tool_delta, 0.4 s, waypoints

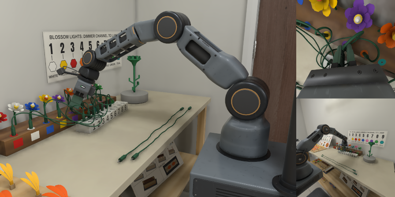R -286 280 979, -44 90 -7, -15 1 99, 11. Base. Camera 366, 0 25 97, 100 0 0

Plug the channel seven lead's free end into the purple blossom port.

R495500510500500500489
